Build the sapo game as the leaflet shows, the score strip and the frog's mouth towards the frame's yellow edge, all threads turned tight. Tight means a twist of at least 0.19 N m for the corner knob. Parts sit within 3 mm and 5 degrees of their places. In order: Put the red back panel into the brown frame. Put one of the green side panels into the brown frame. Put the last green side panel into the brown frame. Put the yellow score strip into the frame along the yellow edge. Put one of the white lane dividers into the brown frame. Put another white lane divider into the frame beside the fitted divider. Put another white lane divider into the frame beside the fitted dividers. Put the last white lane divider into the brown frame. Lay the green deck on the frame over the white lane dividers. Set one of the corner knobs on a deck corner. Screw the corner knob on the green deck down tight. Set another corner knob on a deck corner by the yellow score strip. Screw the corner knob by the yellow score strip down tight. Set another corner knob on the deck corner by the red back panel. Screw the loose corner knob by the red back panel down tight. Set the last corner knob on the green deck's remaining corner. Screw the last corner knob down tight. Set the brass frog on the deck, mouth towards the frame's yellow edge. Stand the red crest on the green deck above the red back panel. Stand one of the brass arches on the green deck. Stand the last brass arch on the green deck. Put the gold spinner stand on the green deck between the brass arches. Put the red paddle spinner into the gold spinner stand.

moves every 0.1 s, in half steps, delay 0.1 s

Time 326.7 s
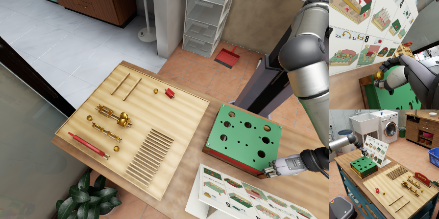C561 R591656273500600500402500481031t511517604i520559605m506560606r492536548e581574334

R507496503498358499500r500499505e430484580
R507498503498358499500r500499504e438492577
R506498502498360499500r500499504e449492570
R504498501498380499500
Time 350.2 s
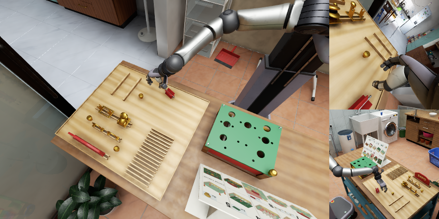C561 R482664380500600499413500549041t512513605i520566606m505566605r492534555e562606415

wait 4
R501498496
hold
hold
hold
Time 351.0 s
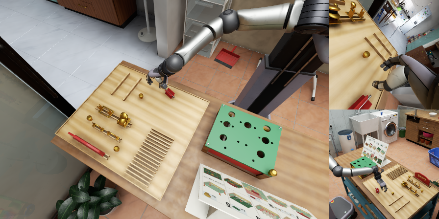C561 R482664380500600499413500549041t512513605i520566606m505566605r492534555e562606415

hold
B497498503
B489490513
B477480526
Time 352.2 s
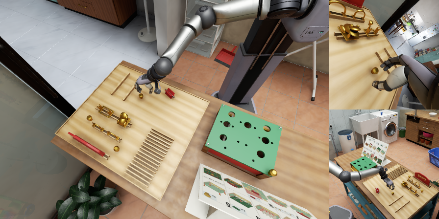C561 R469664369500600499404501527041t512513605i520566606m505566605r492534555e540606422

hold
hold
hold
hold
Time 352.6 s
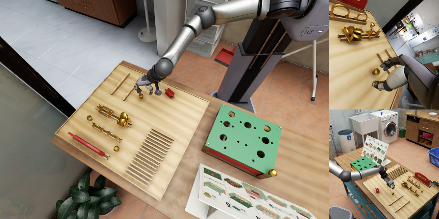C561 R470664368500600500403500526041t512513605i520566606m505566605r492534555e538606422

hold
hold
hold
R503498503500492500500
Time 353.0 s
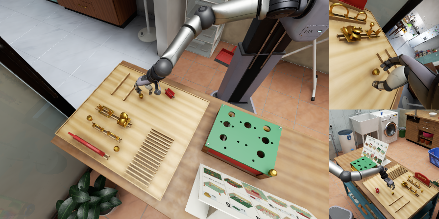C561 R469664368500600500403500526041t512513605i520566606m505566605r492534555e538606422

R501500509500482500500
R501500515500470500500
R501498520499460502500
R502498522499452502500
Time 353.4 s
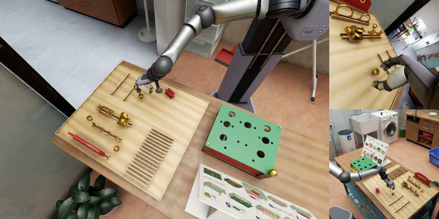C561 R469664370501600500401501516041t512513605i520566606m505566605r492534555e539607425

R502500522499448502500
R502500522500448500500
R500504522500450500500
R502516518502460501500
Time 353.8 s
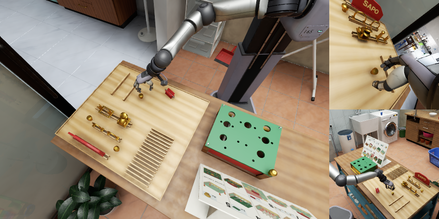C561 R469665373501600500401501489041t512513605i520566606m505566605r492534555e541608432

R501528513499472502500
R502526507
hold
hold
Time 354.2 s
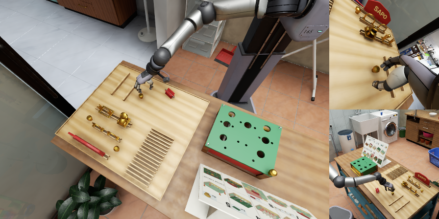C561 R469668375500600500403500474041t512513605i520566606m505566605r492534555e543609436

R503502499
hold
hold
R497486497e498502495
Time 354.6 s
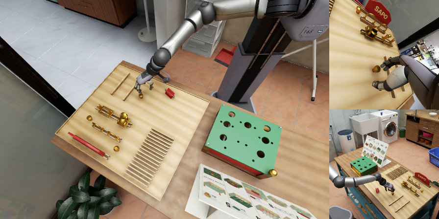C561 R469669375500600499404500474041t512513605i520566606m505566605r492534555e543609436

R490476494e495498490
R473478487502500501500e486494469
R460492482
R462508483
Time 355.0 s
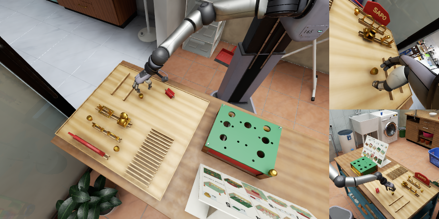C561 R467666374500600500404500474041t512513605i520566606m505566605r492534555e542609434

R474520490
R487516495
R496510499
hold
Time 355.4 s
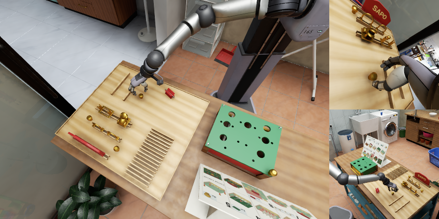C561 R462669373500600500404500474041t512513605i520566606m505566605r492534555e540608428

hold
hold
R503514499
R503530499
R503542499
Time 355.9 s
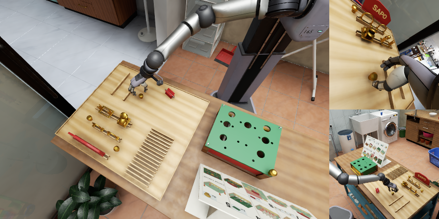C561 R462670373500600500404500474041t512513605i520566606m505566605r492534555e540608427

R503542499
R503530499
hold
R502506501
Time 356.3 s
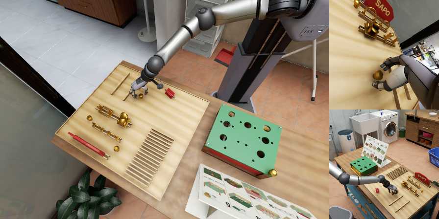C561 R462676372500600500404500474041t512513605i520566606m505566605r492534555e540609425

hold
hold
hold
Rt500504500i500495500m500496500
Rt500505500
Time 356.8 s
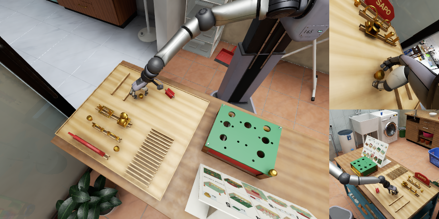C561 R462677372500600500404500474041t512513605i520566606m505566605r492534555e540610425

Rt500505500i500494500m500496500
Rt500505500i500494500m500496500
Rt500504500i500494500m500496500
Rt500504500i500494500m500496500
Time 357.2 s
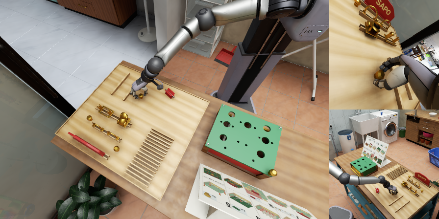C561 R462677372500600500404500474030t513518605i520559606m505561605r492534555e540610425

Rt500505500i500494500m500496500
Rt500505500i500494500m500496501
Rt500500499i500499499m500496500
Rt500500499m500495500
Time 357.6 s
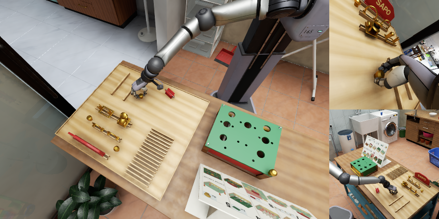C561 R462677372500600500404500474021t512522605i520554606m505556605r492534555e540610425

Rt500506499i499495499m500498499
Rt501513498i499492499m500497499r500500499
Rt501517496i499491498m500496498r500500497
hold
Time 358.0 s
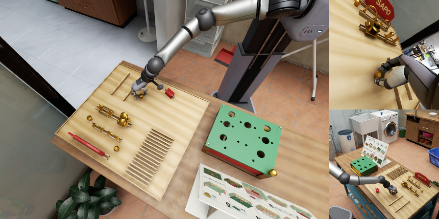C561 R462677372500600500404500474019t512521605i520552606m505554605r492534555e540610425

R503494499t502514496
R503478499m499494498r500500498
R507456498r500500498
R520432493
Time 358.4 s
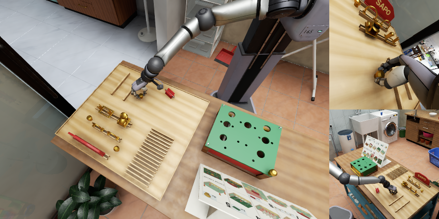C561 R462677372500600500404500474018t512523605i521552606m505555605r492534552e540609425

R539416483r500500498
R565418470500502500500t503516496i498491497m500494497r500500498e506492539
R588430455500504500500t503517495m500493497r500500498e510498536
R606442447500506500500t503519494i498490496r500501498e511504528
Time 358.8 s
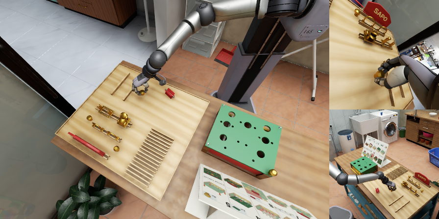C561 R467666370500600500404500474018t512523605i521552606m505554605r492534549e540607431

R615450442500506500500m500493497e507506516
R619454441500506500500
R622456440500508500500r500501499
R622456440
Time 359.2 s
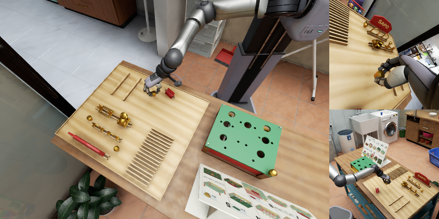C561 R483658362500600500403500477018t512523605i521552605m505554605r492535548e542608435

R622456440501506498500
R620458439503506499500
R620458439503506499500
R617460442503506499500
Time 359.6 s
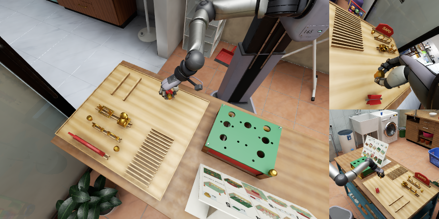C561 R501651353500600500402500480018t512523604i521552605m505554605r492536547e540606432

R611460447501506498500
R593468455e484478447
R569474465500504500500
R545484479
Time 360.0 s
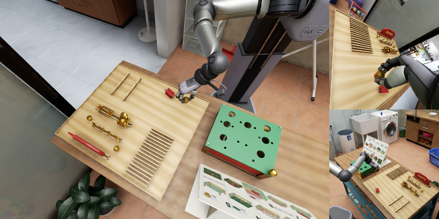C561 R518645344500600500401500483018t512523604i521552605m505554605r492536547e537602424

hold
hold
hold
hold
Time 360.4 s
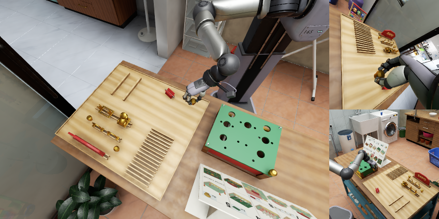C561 R524644341500600500401500485018t512523604i521552605m505554605r492536547e536600421

B500500501
B495500510
B487498527
B477497545
B471496557
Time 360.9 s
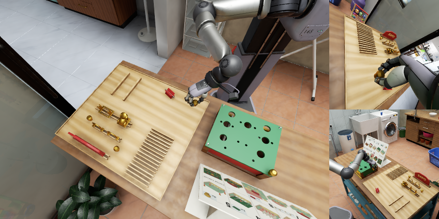C561 R527644339500600501402500481018t512523604i521552605m505554605r492536547e537600419

B469496562
B471495560
B476496549
B484498533
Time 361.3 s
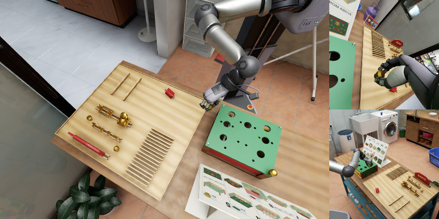C561 R542643334500600500406500465018t512523604i521552605m505554605r492536547e538600413

hold
hold
hold
hold
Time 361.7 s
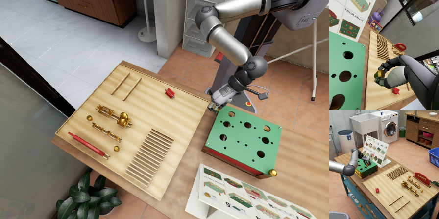C561 R547643332500600500409500459018t512523604i521552605m505554605r492536547e538600411

hold
hold
hold
hold
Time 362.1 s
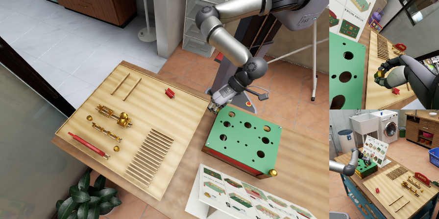C561 R547643331500600500409500459018t512523604i521552605m505554605r492536547e538600411

R521500495
R543500493500502500500
R576500487500504500500
R600502481
